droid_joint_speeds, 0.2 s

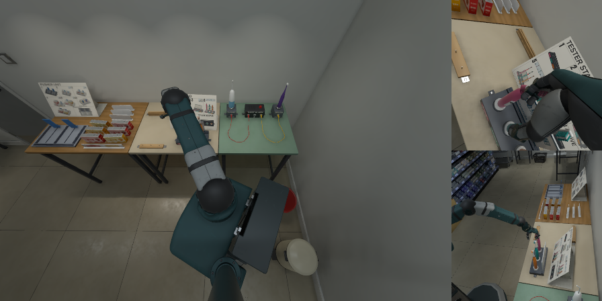R joints 37 68 65 22 -1, 608 -401 251, -18 13 -98, 78 -59 -22, 48, tips 15 15 124, 24 78 125, 7 79 125. Torso joints 937. Base. Head -64 57. Camera -29 110 1055, 24 -48 -84, -90 -44 0

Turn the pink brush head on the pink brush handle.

[-0.01, -0.14, 0.46, -0.70, -0.01, 0.50, 0.000, 0.000, 0.000, 0.000, 0.000, 0.000, 0.000, 0.000, 0.000, 0.000, 0.000, 0.000, 0.00, 0.00, 0.00]
